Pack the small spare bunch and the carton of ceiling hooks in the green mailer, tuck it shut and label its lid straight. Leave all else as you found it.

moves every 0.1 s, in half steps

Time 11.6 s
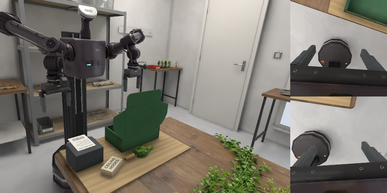C516 R398584458500600500441500419110e333490486 L483571524500600500441500419110e484490598

R499498502500500500460 L499498504500500500460
R501502510501494498460 L499502513495504503460
R506510521503484495460 L497508528488510509460e531502547
R508514529504478493500 L497512542483516513500
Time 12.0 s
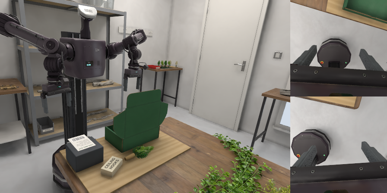C516 R399586461502600502448503415104e332491486 L483573528495600494437493423098e488490604

R504514532504476491500 L495512549479518516460
R502516529503476489460 L494516553479520514460
R498516523505476488460 L496518555478522512460
R493516521505476486466 L497520559476522513464
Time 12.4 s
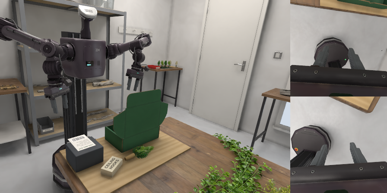C516 R399590466510599507465510407047e326496487 L482577539483596479427474437040e498496625

R493514519504476484500 L498524563476520511500
R493512519502478485500 L500526568477522506500e512532605
R490512517502478485500 L500532577476522502500
R487512514502478483500 L502534578477522498500
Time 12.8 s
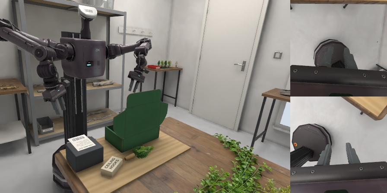C516 R397593470521597512484515402034e320497490 L482584555475590465419461456026e501504650

R487512512501480481500 L505540581480522495500
R486512510499482482500 L510542582483520492500
R486510508500484484500 L511544580487518489500
R489506507501488489500 L509538566491516488500
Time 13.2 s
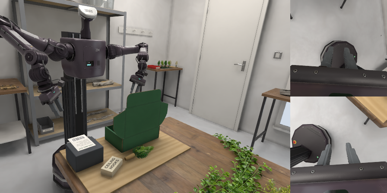C516 R394596471531594516499517401034e316493496 L484593572476587458411462473026e495514672

L507530550493512489500
R500500500499500498500 L504518530496506493500
R500498500 L501506512
hold
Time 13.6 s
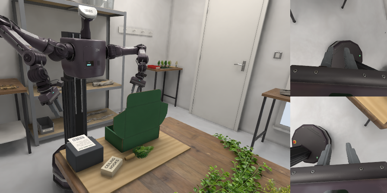C516 R394596471532593516501517401034e316493496 L485596577478587456409466478026e491517680

hold
hold
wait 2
R499498504 L499498502
hold
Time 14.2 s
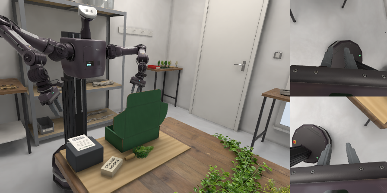C516 R394596472532593516501517401034e316493497 L485596577478587457409466478026e491517680

hold
R499498502 L501498502
R499496502 L501496502e501490498
R499490502e503492497 L499490502e503484495
R499482502e503484495 L499482502e503480495
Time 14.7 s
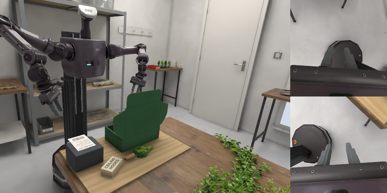C516 R394595472532593516501517401034e316492497 L485595577478587457409466478026e491516679

R498476501e503478495 L499476502e503474497
R498468501e503472497 L499468502e501468498
R499460502e501464498 L499460502e501462498
R499454502e501458498 L499454502e501456498
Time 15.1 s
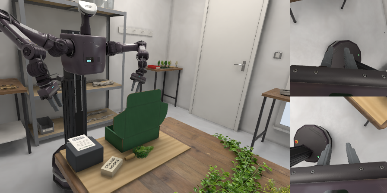C516 R394588472532593516501517401034e316485497 L485588577478587457409466478026e491509680

R499448502e502456499 L499450502e501454498
R499444502e501456502 L499446502e501456498
R499448502e502458499 L499450502e501456498
R499456502e503460495 L498456501e503456495
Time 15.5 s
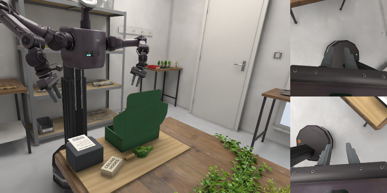C516 R394576472532593516501517401034e315474498 L485577577478587457409466478026e490499680

R501456502e503460495 L500456500e503454495
R500456500e503460495 L501456502e503454495
R499456502e503458497 L499456502e501456498
R499456502e503460497 L499456502e501458498
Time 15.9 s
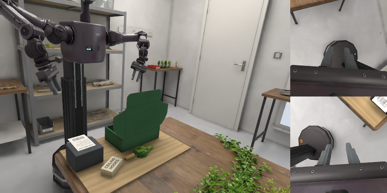C516 R394566472532593516501517401034e315464497 L485567577478587457409466478026e491489680

R499458502e503462495 L499458502e503458495
R499458502e503462495 L499458502e503456495
R499456502e501460498 L501456502e503456495
R499454502e501460498 L501454502e501456498
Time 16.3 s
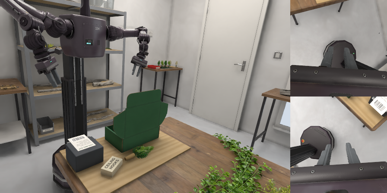C516 R394557472532593516501517401034e315455497 L485557577478587457409466478026e491479680

R499454502e501460498 L499454502e501456498
R499454502e503458497 L499454502e503456497
R499456502e503458497 L499456502e503456495
R499456502e503460495 L499458502e503456495
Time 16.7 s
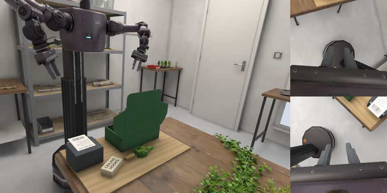C516 R394547472532593516501517401034e315445497 L485547577478587457409466478026e490469680

R499456502e503462495 L499458502e503456495
R499454502e501460496 L499456502e503456495
R499454502e503458497 L499454502e503456495
R499456502e503460495 L499456502e503456495
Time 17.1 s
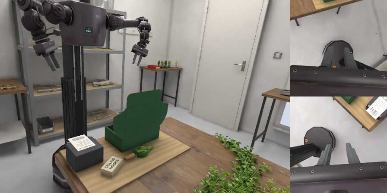C516 R394537472532593516501517401034e315435497 L485537577478587457409466478026e490459680

R499456502e503460495 L499456502e503456495
R499456502e503460497 L499456502e503456495
R499458502e503462495 L499458502e503456495
R499458502e503462495 L499458502e503456495
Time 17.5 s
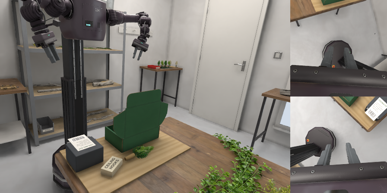C516 R394528472532593516501517401034e315425497 L485528577478587457409466478026e491450680

R498460501e502462493 L499462502e503456495
R499468502e504466493 L499468502e505460495
R499476502e504476493 L499476502e503470495
R499482502e503484497 L499484502e501482496
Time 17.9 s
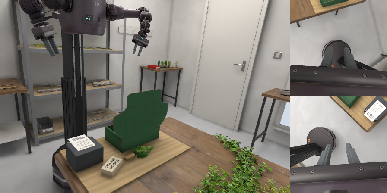C516 R394521471532593516501517401034e316417496 L485521577478587457409466478026e491441679

Re501496498
L499494502
L499496502
hold
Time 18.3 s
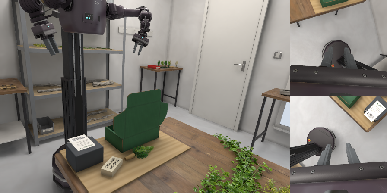C516 R394520472532593516501517401034e316416497 L485520577478587457409466478026e491440680

hold
hold
B504500500
B511500501
B517500501
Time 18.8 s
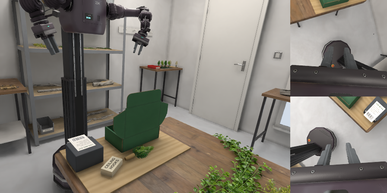C516 R395519471533593516501517401034e318416495 L486520577478587457409466478026e492440678

B523500502
B529501502
B534501503
B538501503
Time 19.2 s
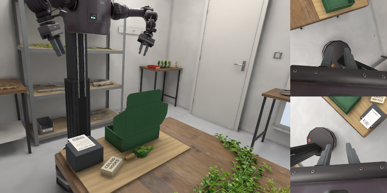C516 R407520463532593516501517401034e328417487 L497520570478587457409466477026e502440672

B543500503
B546501503
B549501504
B551501504
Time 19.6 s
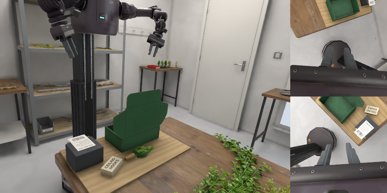C516 R425520452532593517502517401034e346417475 L514520559479587456409466476026e518440662

B552500504
B552501504
B552501504
B552501504
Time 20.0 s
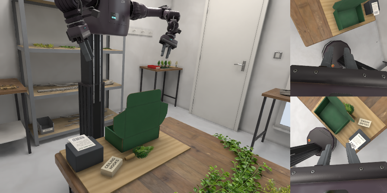C516 R447520439532593517504517401034e367416462 L534520547479587456409466475026e537440650

B550501504
B547501503
B543500503
B540500503
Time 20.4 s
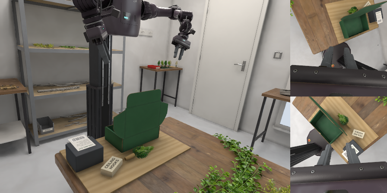C516 R466520427532593517505517402034e386416449 L552520537479587456410466474026e553440639

B536500503
B531501502
B525501502
B519500502
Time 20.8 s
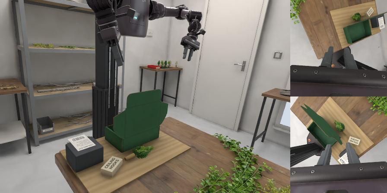C516 R479520420531593518505517402034e399416441 L564520530480587456410466473026e565440633

B513500501
B506500500
hold
hold
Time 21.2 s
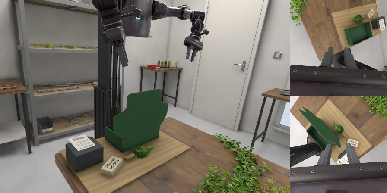C516 R482520418531593518506517402034e402416440 L567520528480587456410466473026e567440631

R497498503
hold
hold
hold
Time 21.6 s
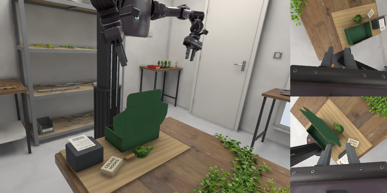C516 R482520418532593518506517402034e402416439 L567520528480587456410466473026e568440631

hold
hold
hold
R497524511501500496500 L504510522497506495500
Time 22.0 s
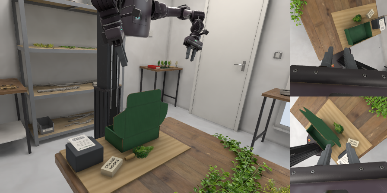C516 R482520418532593518506517402034e402416439 L567520528480587456410466473026e567440631

R501552518502498491500 L511524541495512491500
R506576523504496491500 L515530556495516489500
R509592527504494491500 L519532563496518485500
R516600522505490495500 L521532563499520482500
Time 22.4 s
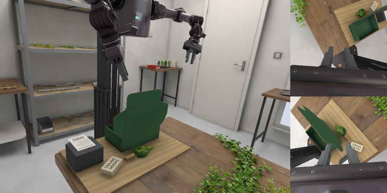C516 R483536423537590521510519402034e404425434 L570526539483587455405473485026e560445640

R524600512506488500500 L521530561502520483500
R530600504508486506500 L521530554504520484500
R535598499507484511500 L522530550505522486500
R536596496506480515500 L524532543507522486500
